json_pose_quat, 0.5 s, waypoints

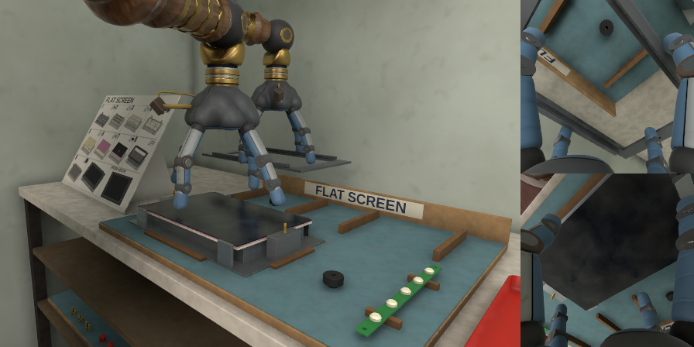R 529 30 878, 0 0 -100, 98 20 0, 171, tips 0 -96 183, 124 0 174, 0 94 183, -123 0 174. L 793 169 908, 0 0 -100, -100 -8 0, 195, tips 0 108 179, 115 0 177, 0 -108 179, -115 0 177. Camera 145 -500 1026, 66 73 -18, 75 -67 2
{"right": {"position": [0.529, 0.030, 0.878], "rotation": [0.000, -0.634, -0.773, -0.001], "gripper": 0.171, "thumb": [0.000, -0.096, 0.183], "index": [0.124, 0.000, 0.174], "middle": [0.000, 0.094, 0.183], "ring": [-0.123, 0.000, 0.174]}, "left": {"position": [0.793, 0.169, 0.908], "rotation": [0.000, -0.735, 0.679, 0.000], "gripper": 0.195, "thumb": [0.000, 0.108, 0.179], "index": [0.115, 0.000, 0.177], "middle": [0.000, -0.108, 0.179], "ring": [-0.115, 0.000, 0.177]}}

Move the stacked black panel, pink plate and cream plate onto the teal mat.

{"right": {"gripper": 0.195, "thumb": [0.000, -0.110, 0.179], "index": [0.146, 0.000, 0.157], "middle": [0.000, 0.110, 0.179], "ring": [-0.146, 0.000, 0.158]}, "left": {"rotation": [0.001, -0.735, 0.678, -0.001], "gripper": 0.181, "thumb": [0.000, 0.082, 0.184], "index": [0.116, 0.000, 0.176], "middle": [0.000, -0.069, 0.184]}}
